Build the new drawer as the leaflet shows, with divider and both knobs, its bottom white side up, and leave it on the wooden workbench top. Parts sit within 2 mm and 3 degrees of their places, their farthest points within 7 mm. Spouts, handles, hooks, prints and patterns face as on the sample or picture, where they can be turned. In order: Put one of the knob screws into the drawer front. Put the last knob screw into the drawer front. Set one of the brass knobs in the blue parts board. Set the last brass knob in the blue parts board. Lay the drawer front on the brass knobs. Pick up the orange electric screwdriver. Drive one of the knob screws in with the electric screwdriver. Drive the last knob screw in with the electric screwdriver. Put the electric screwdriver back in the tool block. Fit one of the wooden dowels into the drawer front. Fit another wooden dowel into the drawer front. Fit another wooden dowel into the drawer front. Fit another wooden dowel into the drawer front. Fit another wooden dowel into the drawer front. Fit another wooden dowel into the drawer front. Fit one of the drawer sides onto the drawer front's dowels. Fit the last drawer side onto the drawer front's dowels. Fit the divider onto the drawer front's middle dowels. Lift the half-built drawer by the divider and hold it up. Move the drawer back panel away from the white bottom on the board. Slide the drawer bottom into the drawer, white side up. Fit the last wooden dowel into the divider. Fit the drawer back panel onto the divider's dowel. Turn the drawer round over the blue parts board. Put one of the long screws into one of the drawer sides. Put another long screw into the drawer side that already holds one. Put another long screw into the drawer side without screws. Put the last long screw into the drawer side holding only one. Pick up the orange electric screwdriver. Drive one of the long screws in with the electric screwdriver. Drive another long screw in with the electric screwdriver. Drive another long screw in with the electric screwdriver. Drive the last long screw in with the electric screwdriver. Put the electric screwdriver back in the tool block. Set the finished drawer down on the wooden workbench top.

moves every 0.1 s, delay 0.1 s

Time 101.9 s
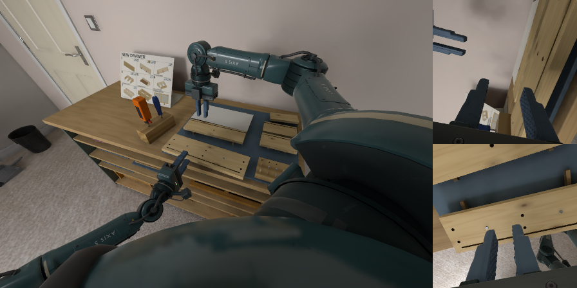C546 R489589376498600493592499462019e555537348 L472610343537500593500600500040e404584239 E460546

R544519481498483500500
R544520481498484500500 L500500500
R544520481498484500500
R543520482498483500500
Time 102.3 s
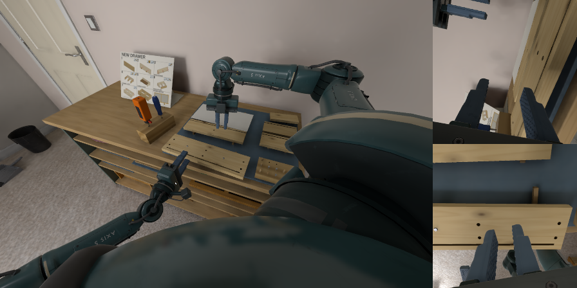C546 R508597368500599489599499486019e574540342 L472611343536500593500600500040e404584239 E460546

R543520482498483500500
R544520481497483500500
R545520481497483500500
R544520482498484500500
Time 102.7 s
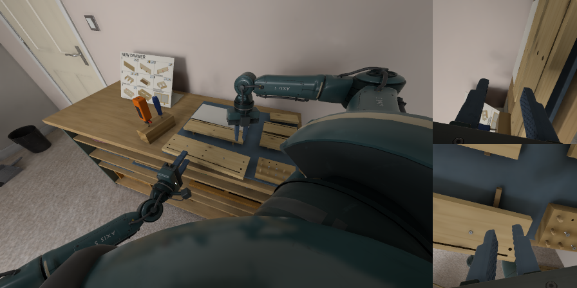C546 R527606360503599486599499512019e589540332 L472611343536500593500600500040e404584239 E460546

R544520482498484500500
R542520482498484500500
R537519485499486500500
R525518490499490500500
